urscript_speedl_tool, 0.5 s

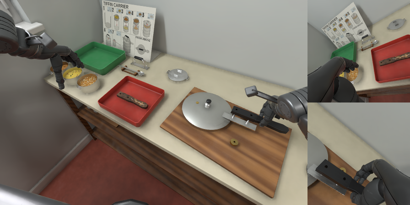R 362 473 319, 0 100 0, 57 0 82, 25, tips 15 25 124, 24 65 125, 7 66 125, -10 40 62, -21 38 55. L -309 317 429, 0 100 0, -22 0 -97, 96, tips 15 12 123, 21 -106 124, 4 -106 125, -13 -107 122, -28 -104 102. Base. Camera 1368, -5 75 67, 100 7 0

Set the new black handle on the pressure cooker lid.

speedl(in_tool([-0.001, 0.000, 0.006, 0.01, 0.01, 0.00]), a=5) # right
rq_move(226) # right
set_thumb([0.000, 0.000, 0.000]) # right
set_index([0.000, 0.000, 0.000]) # right
set_middle([0.000, 0.000, 0.000]) # right
set_ring([0.000, 0.000, 0.000]) # right
set_little([0.000, 0.000, 0.000]) # right
speedl(in_tool([0.000, 0.000, 0.000, 0.00, 0.00, 0.00]), a=5) # left
rq_move(0) # left
set_thumb([0.000, 0.000, 0.000]) # left
set_index([0.000, 0.000, 0.000]) # left
set_middle([0.000, 0.000, 0.000]) # left
set_ring([0.000, 0.000, 0.000]) # left
set_little([0.000, 0.000, 0.000]) # left
set_base([0.000, 0.000, 0.000])
